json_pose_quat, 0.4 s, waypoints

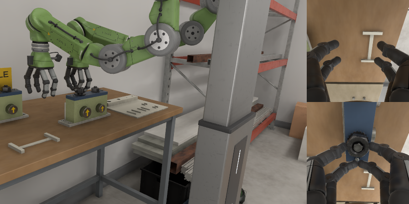R 509 165 149, 0 0 -100, -100 -9 0, 37, tips 19 -26 147, 18 27 146, -18 7 141, -18 -8 141. L 487 353 164, -1 0 -100, -100 -1 1, 70, tips 18 43 146, 18 -43 146, -18 -43 146, -18 43 147. Base. Camera -428 957 426, 54 -80 -25, -81 -58 9
{"right": {"position": [0.509, 0.165, 0.149], "rotation": [0.002, -0.738, 0.675, 0.001], "gripper": 0.037, "thumb": [0.019, -0.026, 0.147], "index": [0.018, 0.027, 0.146], "middle": [-0.018, 0.007, 0.141], "ring": [-0.018, -0.008, 0.141]}, "left": {"position": [0.487, 0.353, 0.164], "rotation": [0.002, 0.711, -0.703, -0.001], "gripper": 0.070, "thumb": [0.018, 0.043, 0.146], "index": [0.018, -0.043, 0.146], "middle": [-0.018, -0.043, 0.146], "ring": [-0.018, 0.043, 0.147]}, "base": [0.000, 0.000, 0.000]}

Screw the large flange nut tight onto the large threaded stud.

{"right": {"position": [0.522, 0.160, 0.149], "rotation": [0.000, -0.360, 0.933, 0.001], "gripper": 0.021, "thumb": [0.019, -0.014, 0.143], "index": [0.019, 0.008, 0.141], "middle": [-0.018, 0.009, 0.142], "ring": [-0.018, -0.010, 0.142]}, "left": {"position": [0.487, 0.352, 0.164], "rotation": [-0.001, 0.713, -0.702, -0.001], "ring": [-0.018, 0.044, 0.147]}}
